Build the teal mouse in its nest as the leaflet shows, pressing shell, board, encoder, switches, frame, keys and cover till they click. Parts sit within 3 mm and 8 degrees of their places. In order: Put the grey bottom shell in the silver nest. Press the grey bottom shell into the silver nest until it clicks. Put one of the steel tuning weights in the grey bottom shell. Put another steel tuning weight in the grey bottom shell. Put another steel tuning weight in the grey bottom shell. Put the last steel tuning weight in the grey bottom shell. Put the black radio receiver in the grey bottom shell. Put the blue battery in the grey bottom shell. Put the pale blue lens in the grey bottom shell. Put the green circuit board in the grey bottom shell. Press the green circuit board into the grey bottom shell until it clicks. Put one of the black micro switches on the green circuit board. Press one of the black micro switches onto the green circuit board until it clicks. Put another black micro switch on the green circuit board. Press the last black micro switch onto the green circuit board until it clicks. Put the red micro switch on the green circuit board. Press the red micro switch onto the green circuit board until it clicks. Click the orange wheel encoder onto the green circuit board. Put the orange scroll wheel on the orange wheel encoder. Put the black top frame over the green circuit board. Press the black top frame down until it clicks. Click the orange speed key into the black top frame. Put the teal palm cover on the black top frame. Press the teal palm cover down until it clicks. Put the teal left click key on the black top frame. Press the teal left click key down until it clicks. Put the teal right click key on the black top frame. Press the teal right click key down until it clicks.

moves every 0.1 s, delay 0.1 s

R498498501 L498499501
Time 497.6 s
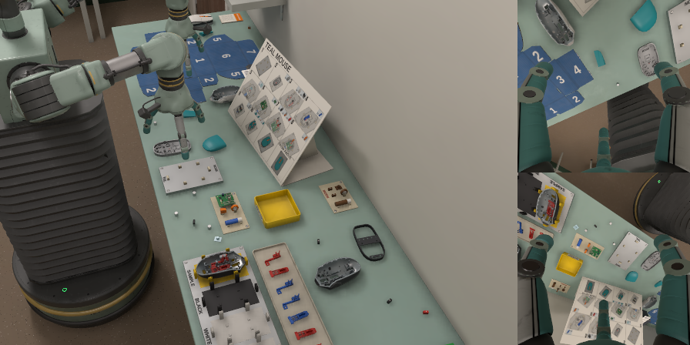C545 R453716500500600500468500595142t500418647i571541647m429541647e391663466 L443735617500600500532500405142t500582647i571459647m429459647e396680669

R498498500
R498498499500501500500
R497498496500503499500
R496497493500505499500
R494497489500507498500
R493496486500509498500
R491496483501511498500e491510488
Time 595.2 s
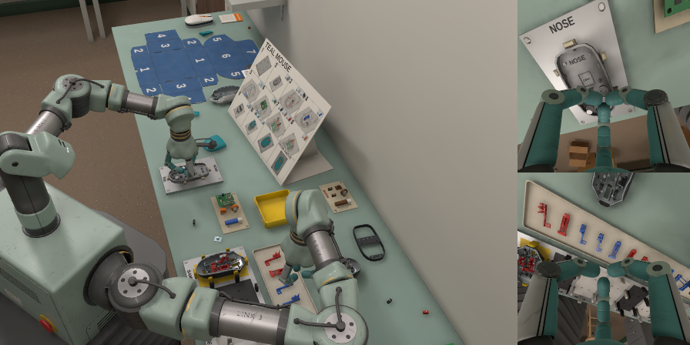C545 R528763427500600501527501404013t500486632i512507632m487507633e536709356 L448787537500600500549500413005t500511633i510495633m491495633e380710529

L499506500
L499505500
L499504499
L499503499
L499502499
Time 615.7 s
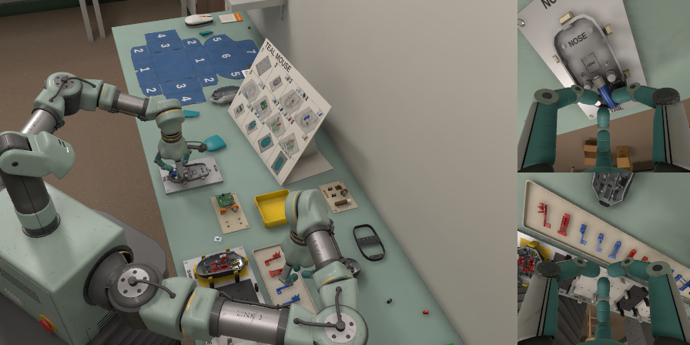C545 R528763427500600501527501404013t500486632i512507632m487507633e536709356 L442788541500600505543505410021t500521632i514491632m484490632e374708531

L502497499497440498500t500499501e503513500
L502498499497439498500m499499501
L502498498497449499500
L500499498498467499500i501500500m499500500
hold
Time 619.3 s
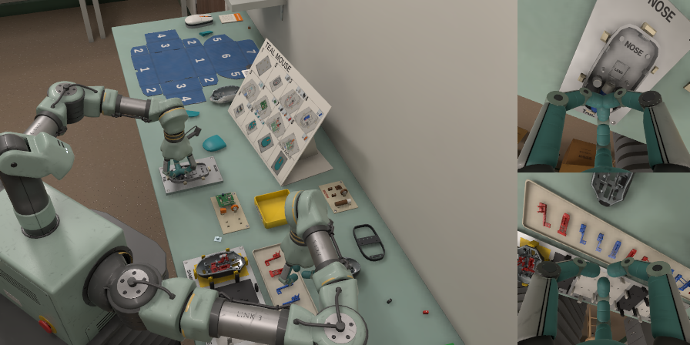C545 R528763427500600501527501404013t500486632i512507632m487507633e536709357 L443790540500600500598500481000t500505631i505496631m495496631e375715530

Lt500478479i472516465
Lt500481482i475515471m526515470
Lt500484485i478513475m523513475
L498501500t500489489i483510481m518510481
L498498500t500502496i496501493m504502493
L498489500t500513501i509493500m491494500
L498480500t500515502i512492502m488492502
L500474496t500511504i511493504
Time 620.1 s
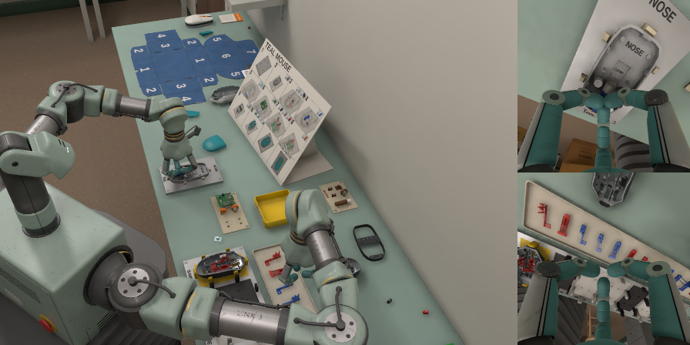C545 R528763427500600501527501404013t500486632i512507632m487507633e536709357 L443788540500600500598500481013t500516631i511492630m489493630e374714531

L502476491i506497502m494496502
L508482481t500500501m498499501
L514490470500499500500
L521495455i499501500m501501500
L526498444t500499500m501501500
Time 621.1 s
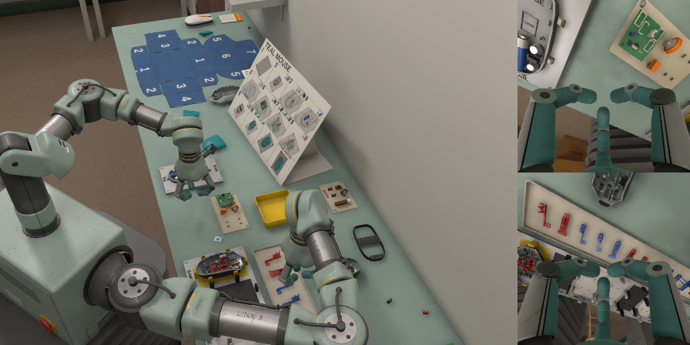C545 R528763427500600501527501404013t500486632i512507632m487507633e536709356 L459781507500600501598500482021t500518633i516490632m484490632e390711526

L532499431500499500500
L528499439
L524499448
L517500462
L510502475
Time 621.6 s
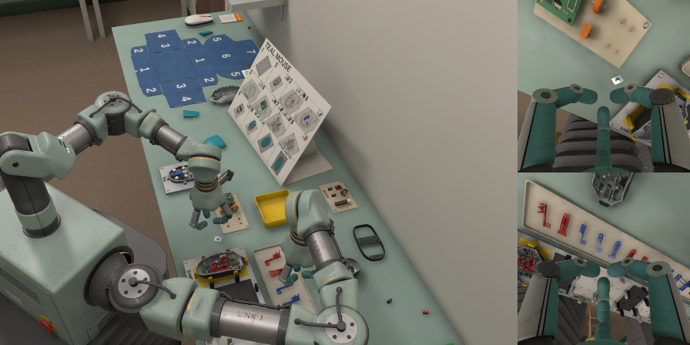C545 R528763427500600501527501404013t500486632i512507632m487507633e536709357 L471782482500600501599501484020t500518633i515491632m485491632e409713516

L505505487
L501507494
L499506498
hold
L499500500
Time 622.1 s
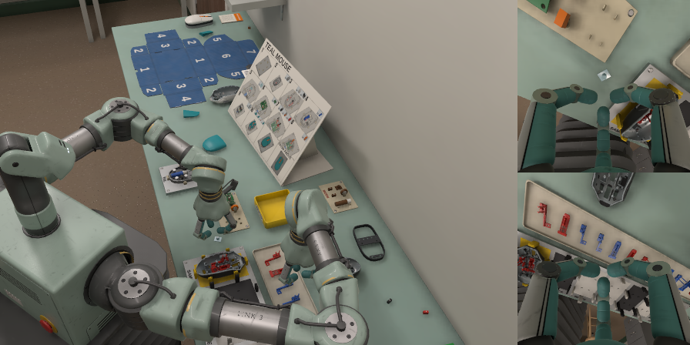C545 R528763427500600501527501404013t500486632i512507632m487507633e536709357 L473784477500600501599500484020t500518633i515491632m485491632e414715513

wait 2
L500500502
L502502504
L504506507499501499500
L506511508
L505516507
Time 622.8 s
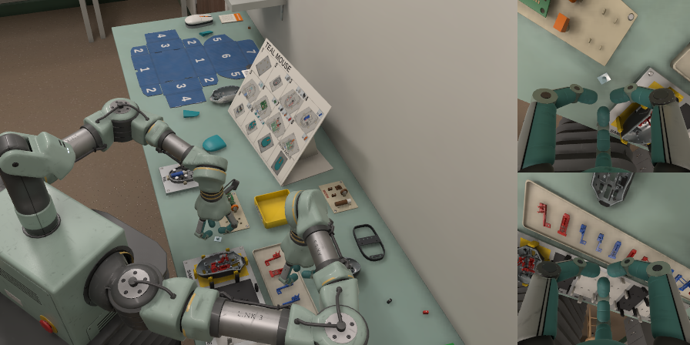C545 R528763427500600501527501404013t500486632i512507632m487507633e536709357 L474785478500600500599500483020t500518633i515491632m485491632e414716513

L503519505500501500500
L501519502
L499517500
L499513499
L499508500
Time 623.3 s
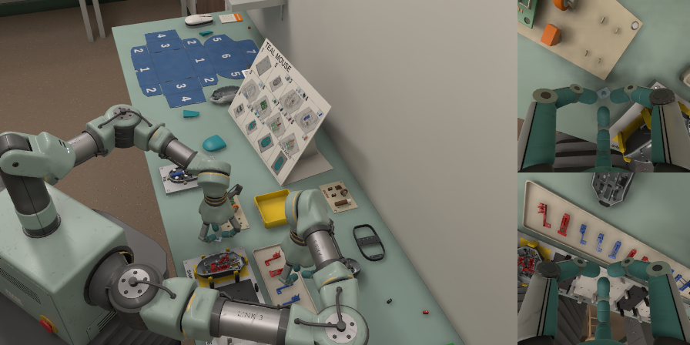C545 R528763427500600501527501404013t500486632i512507632m487507633e536709357 L476793480500600500598500482020t500518633i515491632m485491632e415721512

L499504500
hold
hold
hold
Lt500496500i497502500m503502500
Lt500495500i496503500m504503500
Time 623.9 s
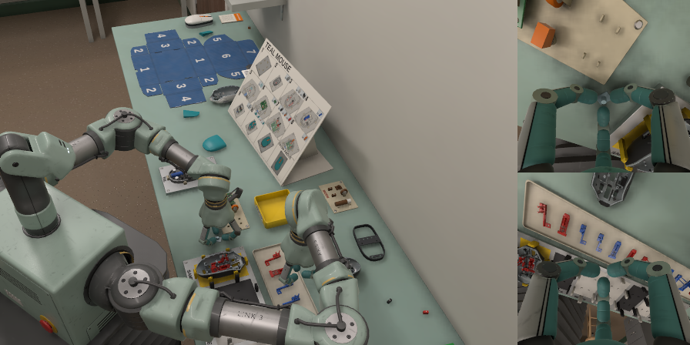C545 R528763427500600501527501404013t500486632i512507632m487507633e536709357 L476795480500600500598500482020t500518633i515491632m485491632e415722512

Lt500495500m504503500
Lt500495500i496503500m504503500
Lt500495500i496502500m504502500
Lt500495500i496502500m504502500
Lt500495500i496502500m504502500
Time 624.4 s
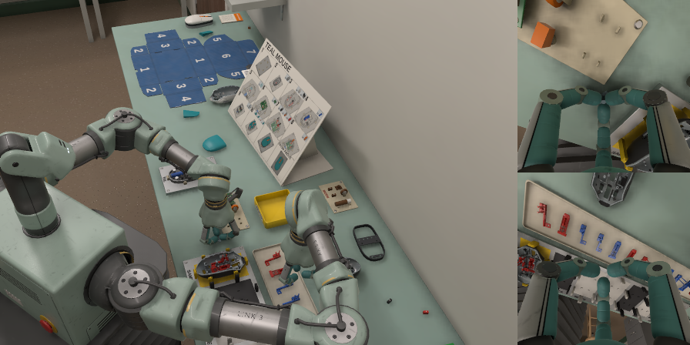C545 R528763427500600501527501404013t500486632i512507632m487507633e536709357 L476795480500600500598500482005t500510633i509494632m491495633e415722512

Lt500499499i499501499m501501499
Lt500498498i497502497m504502497
Lt500498497i495503496m505503496
hold
L498496500
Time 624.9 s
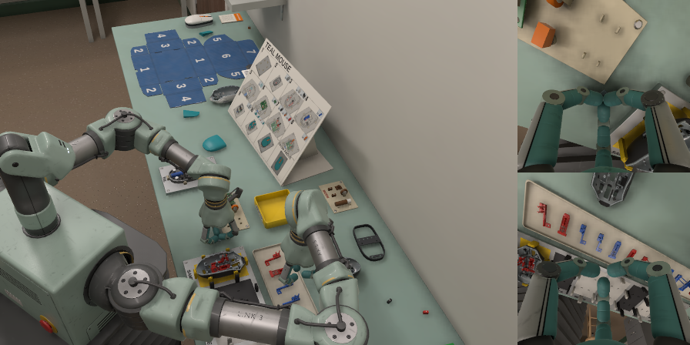C545 R528763427500600501527501404013t500486632i512507632m487507633e536709357 L476795480500600500598500482003t500508633i509495633m491495633e415722512

L498491500
L498483501i496502497
L497475504500499499500
L494469513500497499500
L489468524500494500500
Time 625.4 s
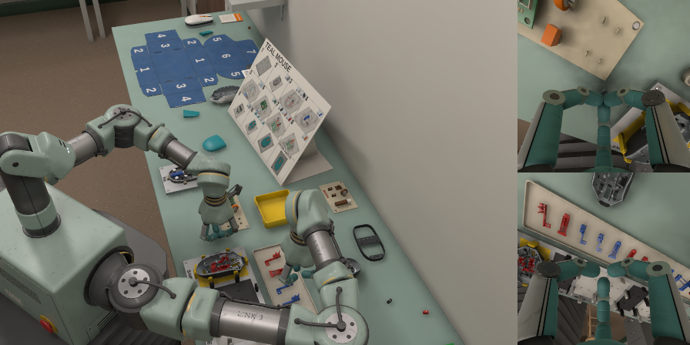C545 R528763427500600501527501404013t500486632i512507632m487507633e536709357 L476791480500600500598500482003t500509632i509495632m491495633e414720512

L483474539500490500500
L479481551500487500500
L475489562500485500500e463497521
L473495569500483500500
L471498572500482500500
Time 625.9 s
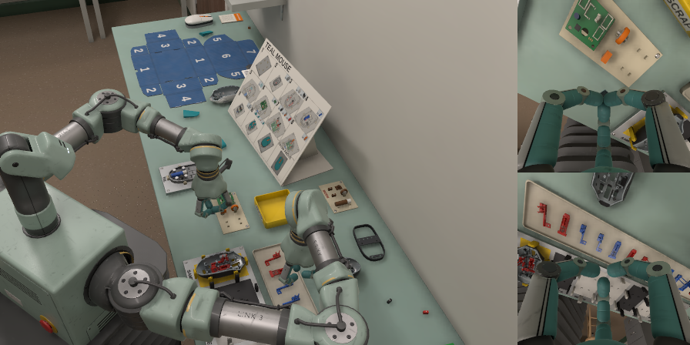C545 R528763427500600501527501404013t500486632i512507632m487507633e536709357 L470782496501600500600499496003t500509632i509495632m491495633e404713520

L471499573500482500500
L471499572500482500500
L472499570500483500500
L474499564500485500500
L477501555501487500500
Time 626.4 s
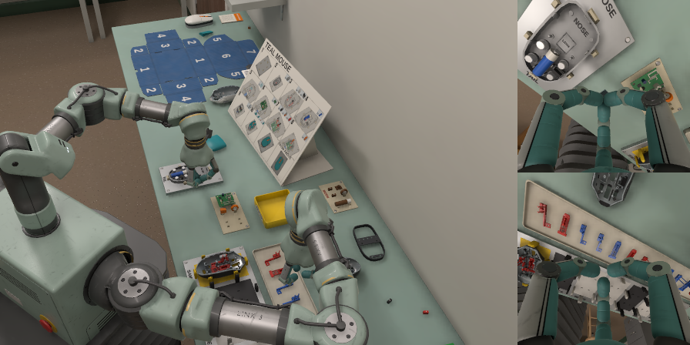C545 R528763427500600501527501404013t500486632i512507632m487507633e536709356 L458781529501600499597500523003t500509632i509495632m491495633e387713527

L483505541501490500500
L488511528501493500500
L493513515
L496511507500498500500
L498506502
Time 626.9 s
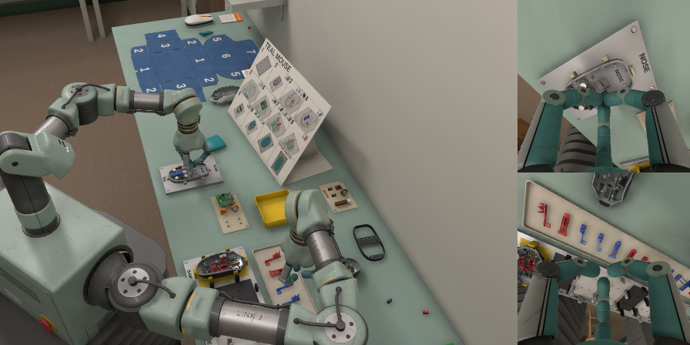C545 R528763427500600501527501404013t500486632i512507632m487507633e536709356 L453785543500600500594500534003t500509632i509495632m491495633e384716528

hold
hold
hold
L499500499
L499502499501504502500
L499504499502508505500
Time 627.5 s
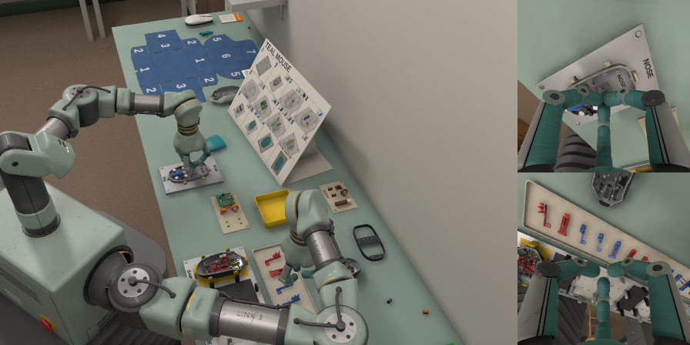C545 R528763427500600501527501404013t500486632i512507632m487507633e536709356 L453787544500600500594500535003t500509632i509495632m491495633e385716528

L499505500502512507500
L499506500502513508500
L500505500502512508500t500498499i496503496m505502496
L500505499502511507500
L499503499502508505500
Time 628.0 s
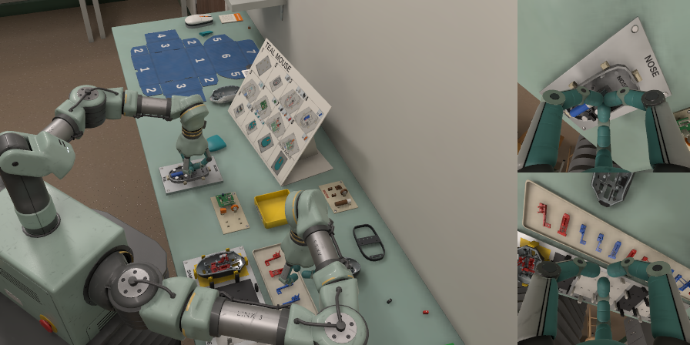C545 R528763427500600501527501404013t500486632i512507632m487507633e536709356 L453789544491600503598509520003t500509633i509495632m491495633e392715526

L499503500
L499503500
L499502499
L500501498
L501500498500500499500
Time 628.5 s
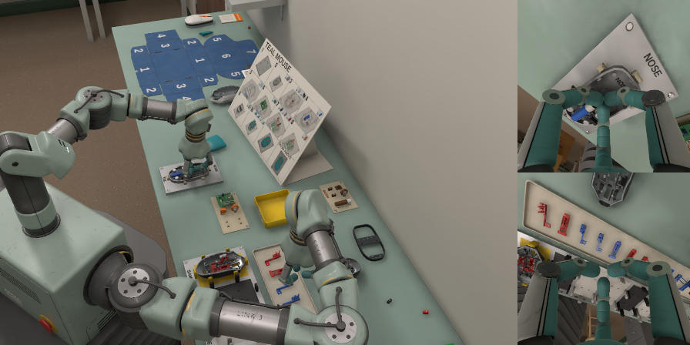C545 R528763427500600501527501404013t500486632i512507632m487507633e536709356 L453791544487599505598512515003t500509633i509495632m492495632e393715525

L501500498499500496500
L500501499497500492500
L497501500496500490500
L496502501496500490500
L496501501497500493500
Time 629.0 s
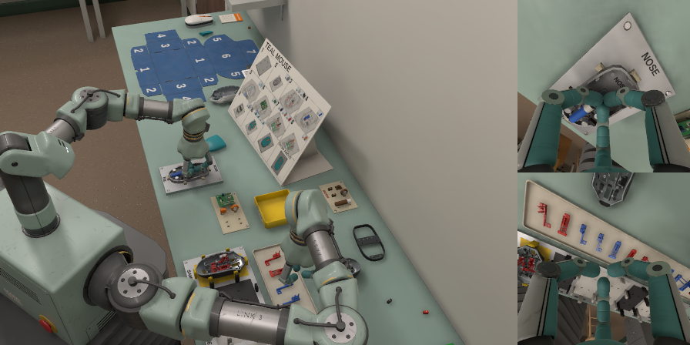C545 R528763427500600501527501404013t500486632i512507632m487507633e536709356 L453791544495600502599504514003t500509633i509495632m492494632e388717527

hold
L499501500
L499501500500500499500t500497498i495502498m504503497
hold
hold
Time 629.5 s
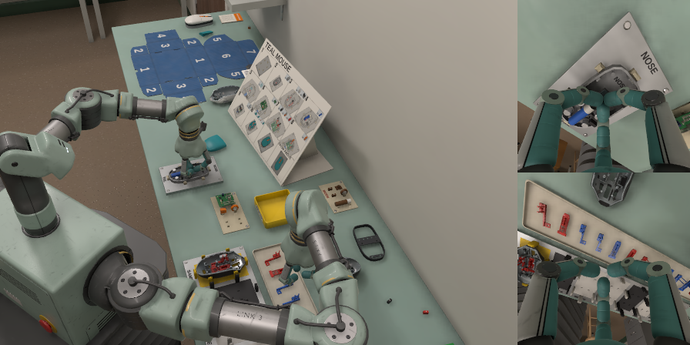C545 R528763427500600501527501404013t500486632i512507632m487507633e536709356 L453791544500600500599500514003t500509633i509495632m492494632e386718528

L499499500
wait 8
Lt500499499i498501499m502502498
Lt500499500i499500500m501500500
Lt500502500i501499500m499499500
Lt500503500i503498500m497498500
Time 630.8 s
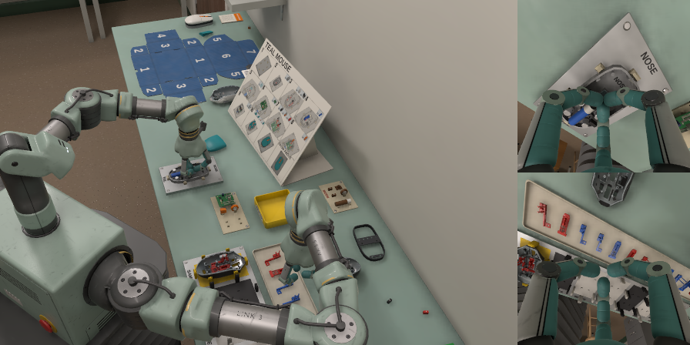C545 R528763427500600501527501404013t500486632i512507632m487507633e536709356 L453791544500600500599500514004t500509633i509495632m491494633e386718528

Lt500505500i504498500m496498500
Lt500504500m496498500
L498498499m497498500
Lm497498501
L498496499
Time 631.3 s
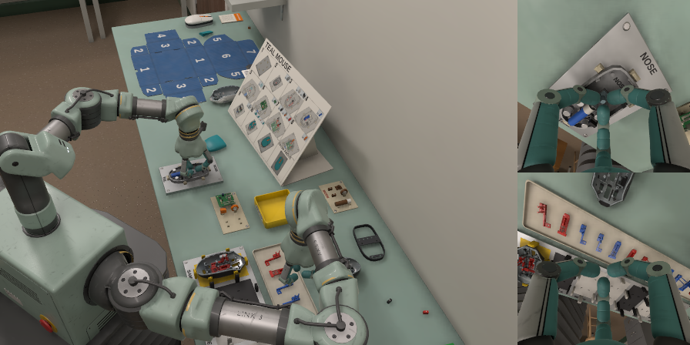C545 R528763427500600501527501404013t500486632i512507632m487507633e536709356 L453791544500600500599500514013t500514633i512493632m487492632e386718528

L498492499
L498487500
L499483500t500501500m501501500
L499484499
L499489499
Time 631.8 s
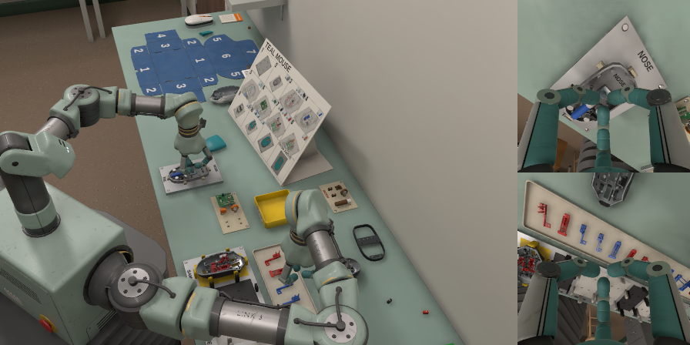C545 R528763427500600501527501404013t500486632i512507632m487507633e536709356 L453787544500600500599500514014t500515632i512493632m486492633e385715528

hold
hold
hold
hold
L502495495500502500500t500502500i502499500m498499500
L507491490500503500500
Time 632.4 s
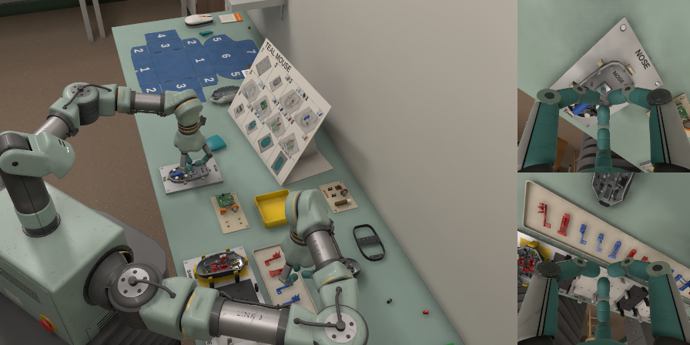C545 R528763427500600501527501404013t500486632i512507632m487507633e536709356 L453785544500600500599500514015t500515632i513492632m487492633e385714528

L516484479500506500500
L525480469500509500500
L535481457500513499500
L542485449500516500500
L546492445500517500500
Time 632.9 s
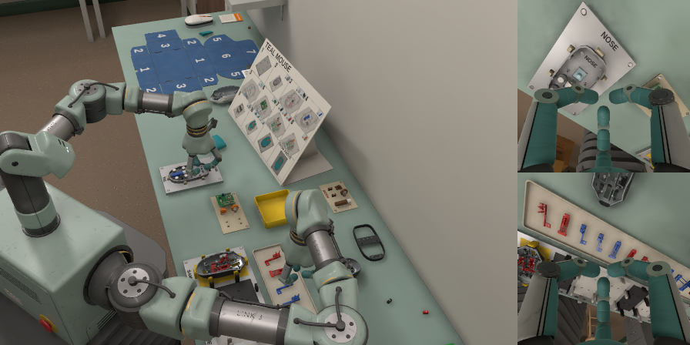C545 R528763427500600501527501404013t500486632i512507632m487507633e536709356 L464779531500600500600500500018t500517633i514492632m485491633e394710524

L545496446500516500500
L537498454500514499500
L528498464500511499500
L517499477500507499500
L509500487500504500500
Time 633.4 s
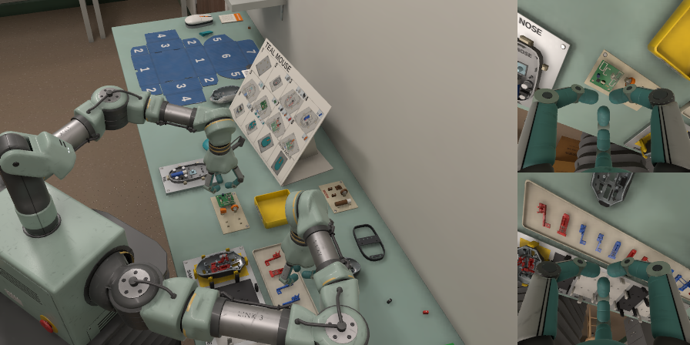C545 R528763427500600501527501404013t500486632i512507632m487507633e536708357 L479778514500600500598500482018t500517633i514492632m485491633e407709517

L503503495
L501506498
hold
hold
hold
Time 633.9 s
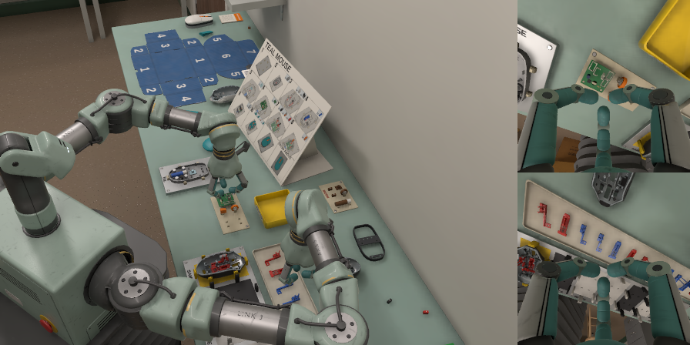C545 R528763427500600501527501404013t500486632i512507632m487507633e536708357 L481780512500600500598500480018t500517633i514492632m485491633e411710515

hold
L499500501
L501502503
L504507506
L505511508
L504516507500501499500
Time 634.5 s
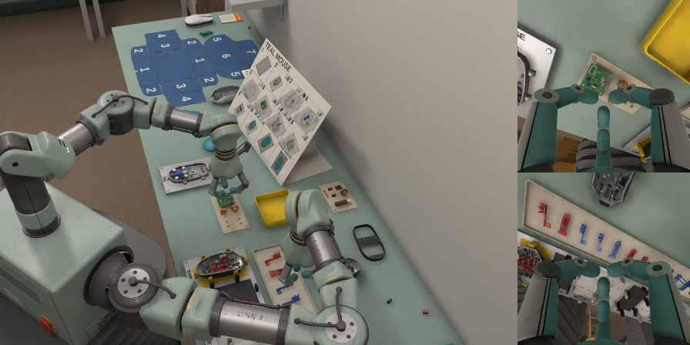C545 R528763427500600501527501404013t500486632i512507632m487507633e536708357 L482782513500600500598500480018t500517633i514492632m485491633e411711515

L502519505
L500520502
L499517500
L499512499
L499508499
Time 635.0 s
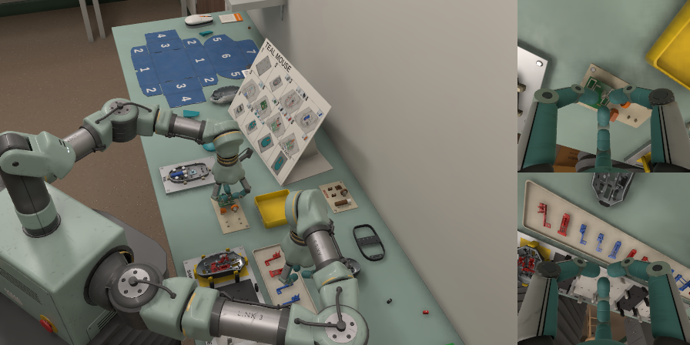C545 R528763427500600501527501404013t500486632i512507632m487507633e536708357 L483790515501600500598499479018t500517633i514492632m485491633e413717513

hold
hold
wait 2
Lt500495500i496502500m504503500
hold
Lt500495500i496503500m504503500
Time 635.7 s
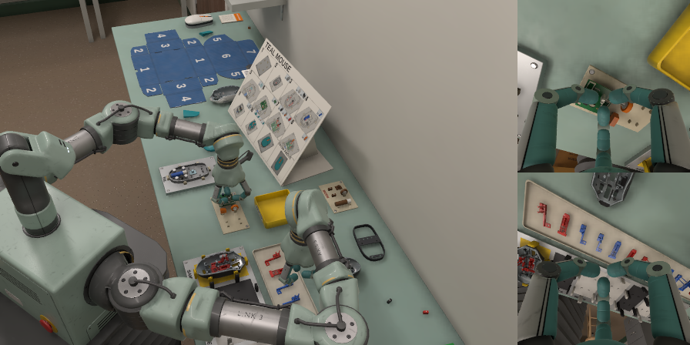C545 R528763427500600501527501404013t500486632i512507632m487507633e536708357 L483791514501600500598499479014t500514633i513492632m487492633e413718513

Lt500496500i496503500m505503500
Lt500496500i496503500m505502500
Lt500496500i496502500m505503500
Lt500500499i499500500m501501499
Lt500499498i497502497m503502497
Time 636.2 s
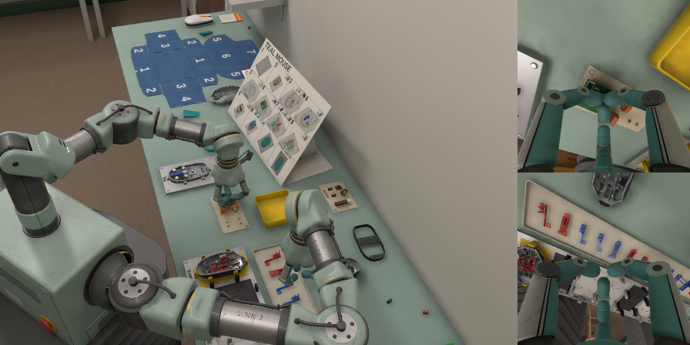C545 R528763427500600501527501404013t500486632i512507632m487507633e536708357 L483791514501600500598499479002t500509633i508495633m492496634e413718513

L498498500t500498498i496502496m504502496
L498494500i496502497
L497486501m504501498
L496476503
L490473510
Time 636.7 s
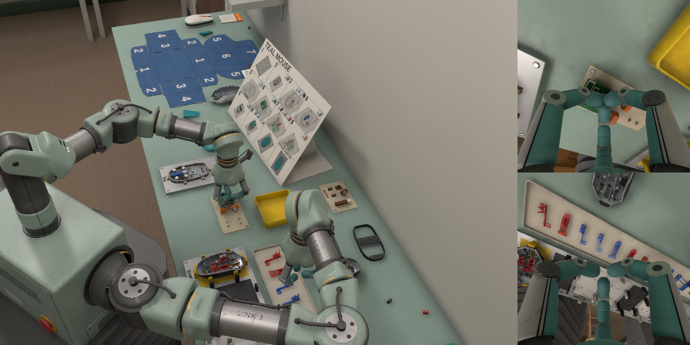C545 R528763427500600501527501404013t500486632i512507632m487507633e536708357 L483789515501600500598499479002t500509632i508496632m492496633e412716514

L481476520
L469483533500499500500
L458490546
L452495554499499501500e462500521
L452497554
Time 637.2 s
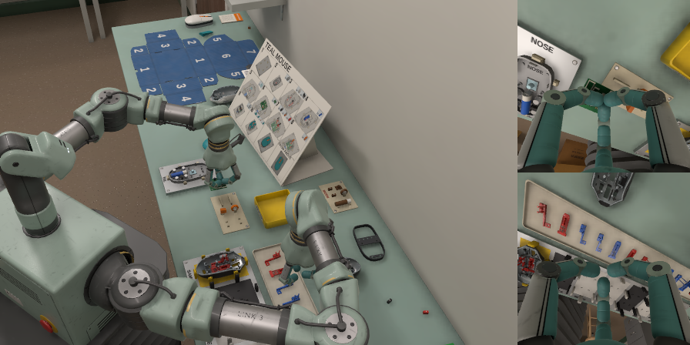C545 R528763427500600501527501404013t500486632i512507632m487507633e536708357 L475782524501600500598499480002t500509632i508495632m492496633e405711519

L459500546
L468503535
L479506523
L488508512
L494508505501500500500
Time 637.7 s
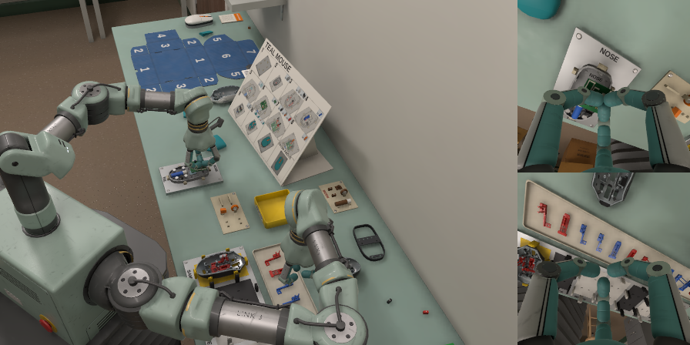C545 R528763427500600501527501404013t500486632i512507632m487507633e536709356 L460783543500600499598500480002t500509632i508495632m492496633e392712526

L497505501
hold
hold
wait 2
L499500499499499500500
L500502499498499500500
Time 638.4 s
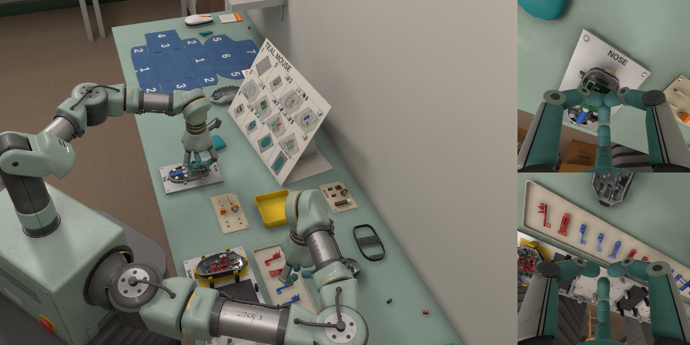C545 R528763427500600501527501404013t500486632i512507632m487507633e536709356 L459785544500600500598500480002t500509632i508495632m492496633e391713526

L500504498
L499505499
L499505499
L499504499i497503497m504501497
L499503499
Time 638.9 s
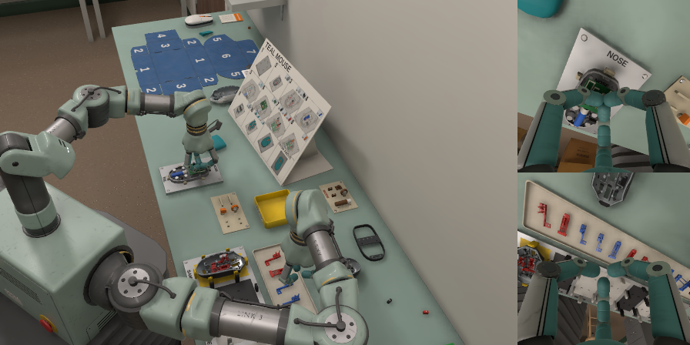C545 R528763427500600501527501404013t500486632i512507632m487507633e536709356 L459787543500600498598500481002t500509632i508495632m492496633e392715525

L499502499
L498502500
L498502500
L498502500
L499502499
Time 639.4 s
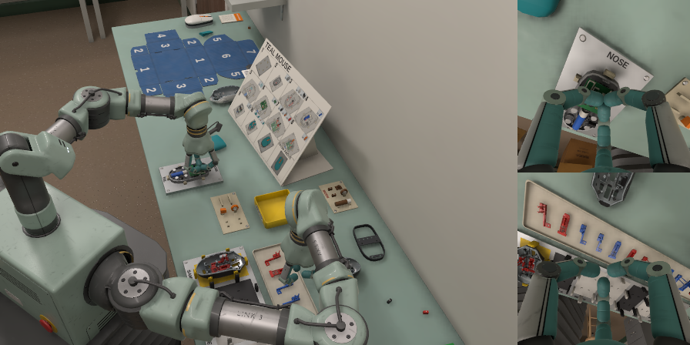C545 R528763427500600501527501404013t500486632i512507632m487507633e536709356 L459789543500600498598500481002t500509632i508496632m492496633e392716525

L499502499
L499502499
hold
Lt500499499i497502498m503501498
hold
